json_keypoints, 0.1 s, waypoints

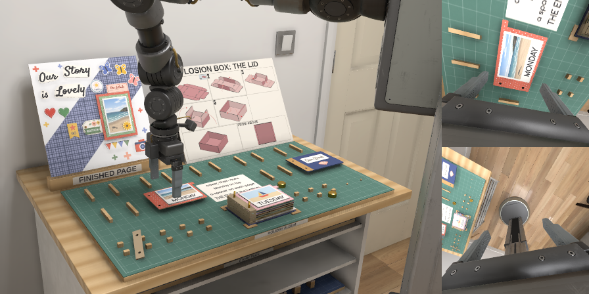R 305 -86 1318, 0 0 -100, 0 -100 0, 110. L 192 638 908, 0 -1 -100, -64 -77 0, 110. Base. Camera -842 189 1448, 89 27 -37, 30 -95 3
{"right": {"points": [304.6, -86.1, 1438.1, 304.6, -21.3, 1318.1, 304.6, -151.3, 1318.2]}, "left": {"points": [192.1, 638.2, 1028.0, 150.6, 587.8, 908.2, 233.7, 687.3, 907.7]}, "base": [0.0, 0.0, 0.000]}

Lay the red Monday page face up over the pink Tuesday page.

{"right": {"points": [304.4, -86.4, 1438.0, 304.3, -21.5, 1318.0, 304.4, -151.5, 1318.1]}, "left": {"points": [193.0, 639.0, 1013.4, 151.4, 588.6, 893.7, 234.5, 688.1, 893.1]}, "base": [-0.2, 0.0, 0.000]}
